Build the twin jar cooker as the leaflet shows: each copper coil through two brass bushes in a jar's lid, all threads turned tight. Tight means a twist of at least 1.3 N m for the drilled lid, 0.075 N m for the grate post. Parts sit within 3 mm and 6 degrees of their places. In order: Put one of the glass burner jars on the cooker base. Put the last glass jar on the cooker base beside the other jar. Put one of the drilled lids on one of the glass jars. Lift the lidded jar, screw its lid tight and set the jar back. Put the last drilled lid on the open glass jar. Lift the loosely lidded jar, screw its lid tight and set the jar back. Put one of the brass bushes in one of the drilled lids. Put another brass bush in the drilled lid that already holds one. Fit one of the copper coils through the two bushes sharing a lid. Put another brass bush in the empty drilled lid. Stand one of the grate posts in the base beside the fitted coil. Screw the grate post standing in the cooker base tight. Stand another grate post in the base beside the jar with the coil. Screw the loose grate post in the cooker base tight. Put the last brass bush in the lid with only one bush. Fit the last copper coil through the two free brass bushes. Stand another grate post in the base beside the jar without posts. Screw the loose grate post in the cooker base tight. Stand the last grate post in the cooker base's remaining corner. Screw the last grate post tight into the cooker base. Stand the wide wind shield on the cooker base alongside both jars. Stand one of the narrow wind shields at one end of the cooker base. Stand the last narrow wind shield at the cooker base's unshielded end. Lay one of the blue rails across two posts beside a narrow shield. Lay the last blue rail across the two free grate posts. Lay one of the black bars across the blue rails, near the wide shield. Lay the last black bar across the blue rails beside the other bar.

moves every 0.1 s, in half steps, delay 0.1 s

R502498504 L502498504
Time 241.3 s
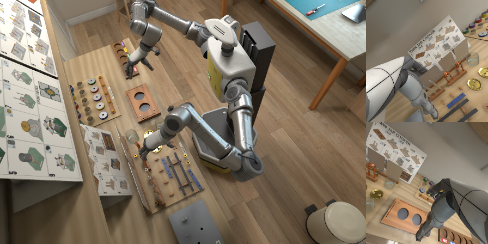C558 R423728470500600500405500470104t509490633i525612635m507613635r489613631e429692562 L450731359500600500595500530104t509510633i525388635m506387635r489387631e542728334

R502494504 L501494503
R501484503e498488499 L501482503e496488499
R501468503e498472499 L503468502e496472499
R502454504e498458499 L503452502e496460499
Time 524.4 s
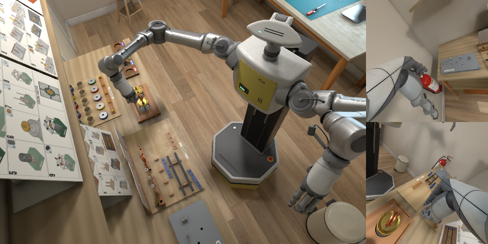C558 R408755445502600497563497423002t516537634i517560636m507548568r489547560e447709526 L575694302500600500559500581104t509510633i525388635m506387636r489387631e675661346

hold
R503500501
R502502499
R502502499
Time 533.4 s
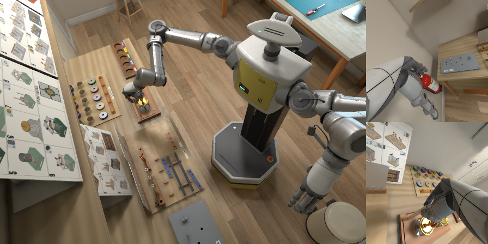C558 R408757445500600500404500527002t517538634i517563635m507549567r489547560e447711527 L575694302500600500559500581104t509510633i525388635m506387636r489387631e676660347

R502498503502498499500t500501500i500499500
R502498503500484500500t500500499i500500499
R502498503500448500500t500499500
R502498503500416500500i500501500
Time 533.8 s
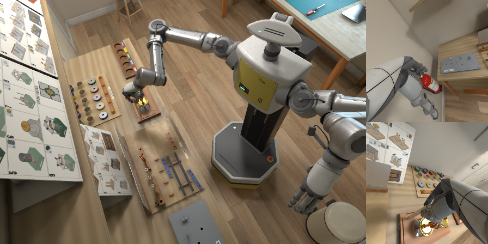C558 R408757445500600500402500519003t516537634i517564635m507549567r489547560e448710528 L575694301500600500559500581104t509510633i525388635m506387636r489387631e676660346

R502498503499402498500t500499500
R504496502497398499500t500498500i500502500e547444562
R503498501497398499500i500502500
R501496502497398499500
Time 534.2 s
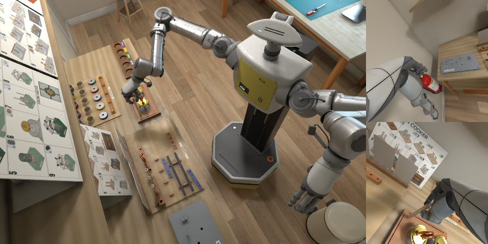C558 R408757445500600502417501445007t516535634i517567635m507549567r489547560e458699543 L575694302500600500559500581104t509510633i525388635m506387636r489387631e675660346

R499498503497400499500
R499496503496404501500m500500501
R499496503497404499500t500499500m500500502r500498505
R500494500496404498500i499501500m500497505
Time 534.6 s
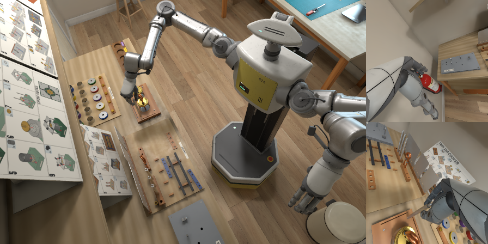C558 R408758446499600502470502405008t516534634i517568636m507549568r489546562e459696544 L575694302500600500559500581104t509510633i525388635m506387636r489387631e675660346

R503494498498400497500r500499505
R503496498499398498500m500498504r500499503
R503496498499396498500m500499504r500499504
R503498498501404497500m500502505r500499504
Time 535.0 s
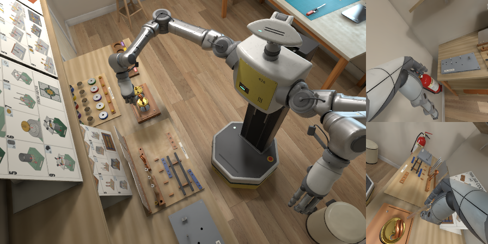C558 R408757446499600500539500408007t516534634i517568636m507545574r489544568e451704534 L575694302500600500559500581104t509510633i525388635m506387636r489387631e675660346

R503496498501438497500m500502505
R503496501502474499500m500501504
R504496502r500500501
R504498502
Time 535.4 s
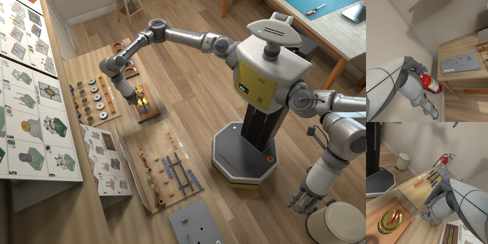C558 R408757445500600500563500423008t516534634i517568636m507547579r489544570e447708527 L575694301500600500559500581104t509510633i525388635m506387636r489387631e676660346

Ri500498500m500500501
R500500500500504500500t500503501i500494500
R502498499500506500500
R503498501500508500500t501504500i501494500
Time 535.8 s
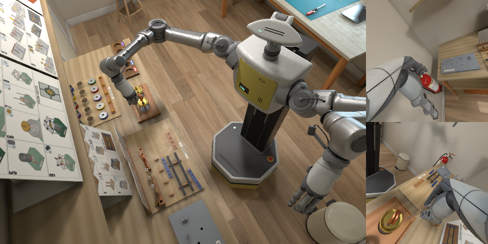C558 R408757445500600500562500422005t516535634i517565636m507547580r489544571e447708527 L575694302500600500559500581104t509510633i525388635m506387636r489387631e676660346

R504498502500506500500t501506500i500499500
R502498503500506500500t500504500
R501498502500514500500t500505498i501492497
R501500502500550500500t500508497i502486496m500500497r500500497e521476539
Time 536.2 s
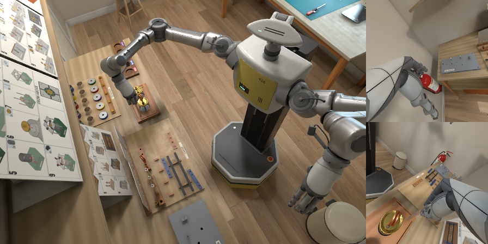C558 R408757445500600500556500417001t516538635i517564636m507547580r489544571e448708529 L575694302500600500559500581104t509510633i525388635m506387636r489387631e676660346

R501498502500590500500t501512495i503484494
R503498505499608503500t501513496i503485495m500500496r500500497
R502498506499608503500t501512496m500500497r500500497
R501498504498602501500t501512496i502486495m500500497r500500497
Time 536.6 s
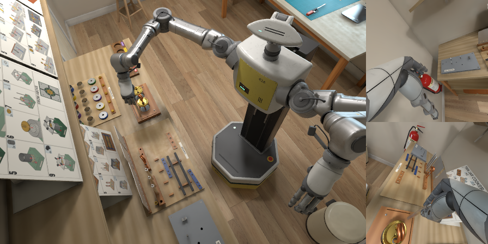C558 R408757445500600502492502400000t517539634i518563636m507547576r489544567e457698541 L576694302500600500559500581104t509510633i525388635m506387636r489387631e676660347

R504498502497598502500t501511497m500500497r500500497
R504498502498598504500t501511497m500500497r500501497
R504498502498602504500t501511497m500500497r500501497
R504498502498604501500t501511496m500500497r500501497
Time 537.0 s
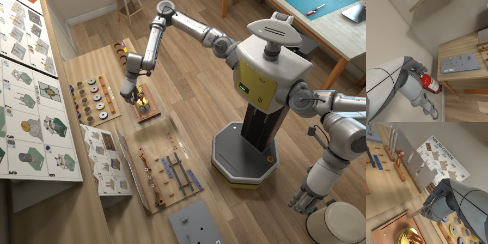C558 R408757445501600501430501429000t517539634i518563636m507547572r489545563e460696545 L575694301500600500559500581104t509510633i525388635m506387636r489387631e675660346

R503498501498610501500e464544461
R503498501501614502500t501511497m500501497r500501498
R503498501502616503500t501511497
R503496501504602502500e447548410
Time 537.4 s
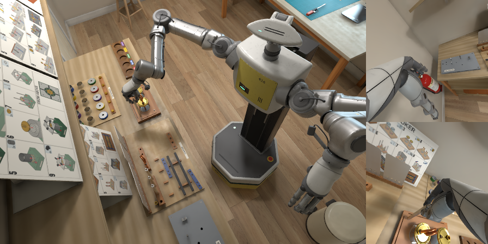C558 R408757445501600499400501500000t517539634i518562636m507548568r489546560e451706535 L575694302500600500559500581104t509510633i525388635m506387636r489387631e675660346

R503496501503562501500
R504496502503524501500t501512496r500501500
hold
hold
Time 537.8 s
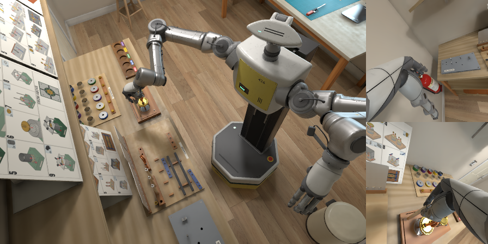C558 R408757445500600499404500528001t517539634i518562636m507548568r489547560e448709528 L575694301500600500559500581104t509510633i525388635m506387636r489387631e675660346

R501498502502496499500t501508498i501490497
R501498502502488499500t500502499i500498499
R502498503500456500500t500499500i500501500
R502498503500422500500
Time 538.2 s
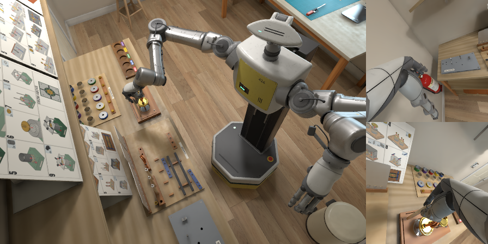C558 R408757445501600500402501521002t516538634i518564636m507548568r489547560e448709528 L575694301500600500559500581104t509510633i525388635m506387636r489387631e676660346

R502498503498402501500t500499500i500501500
R502496503498398501500t500499500
R502498503497398499500t500496500i500503500
R501496502497400499500i499504499m500500503r500498504
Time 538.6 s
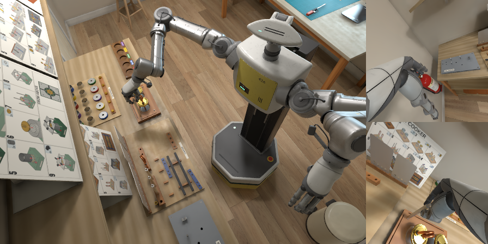C558 R408757446500600502410501456005t516536634i518566636m507548568r489547560e456702541 L575694302500600500559500581104t509510633i525388635m506387636r489387631e676660346

R500496500497402499500m500500505r500497507
R498496501497406499500i499501500m500497506r500497507
R499496503497406499500m499499507r500499506
R499496503497406499500m499501504r500500504
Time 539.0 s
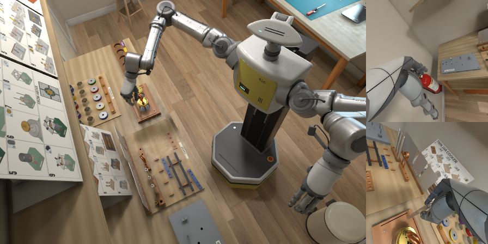C558 R408758446500600502466502406008t516533634i517569636m507546575r489543568e459696544 L575694302500600500559500581104t509510633i525388635m506387636r489387631e675660346

R502496499497402499500m500501504e465526459
R503496498499400498500
R503496498499398498500m500500502r500500501
R502498499501398497500m500500502
